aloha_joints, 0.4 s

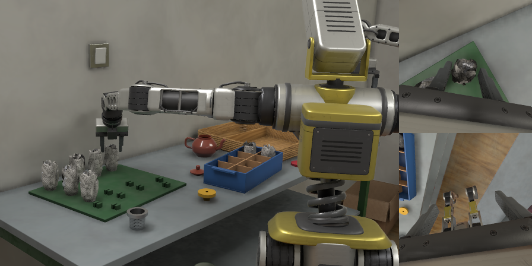R joints 124 36 -96 103 -60 98 -112, 384 -125 339, 0 0 -100, 0 -100 0, 110. L joints 80 79 -95 51 -76 53 -14, 450 687 93, 41 12 -91, 29 -96 0, 52. Torso joints 381. Base. Camera -1279 243 619, 96 7 -25, 8 -100 4
[1.404, 1.373, -1.657, 0.889, -1.328, 0.931, -0.252, 0.47, 2.171, 0.626, -1.667, 1.791, -1.040, 1.716, -1.962, 1.00, 0.381, 0.000, 0.000, 0.000]

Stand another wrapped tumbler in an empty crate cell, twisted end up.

[1.536, 1.415, -1.597, 0.963, -1.461, 1.087, -0.187, 0.42, 2.171, 0.627, -1.667, 1.791, -1.040, 1.715, -1.962, 1.00, 0.381, 0.000, 0.000, 0.000]
